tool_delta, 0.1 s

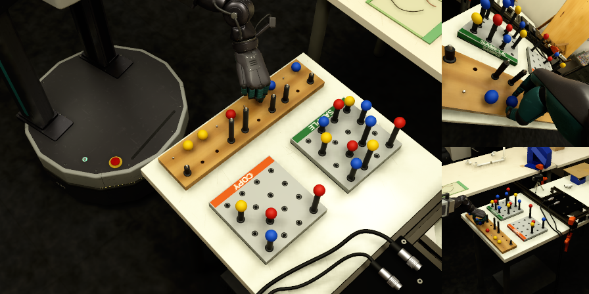R 84 1200 914, 0 100 0, 35 0 -94, 9, tips 15 28 122, 15 66 123, 6 36 87, -9 32 78, -18 32 70. Base. Camera 1239, -1 85 53, 100 1 0

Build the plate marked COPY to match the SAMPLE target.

R500500500500500500491t501502499i501494499m500499497r500499497l501499498 B500500500
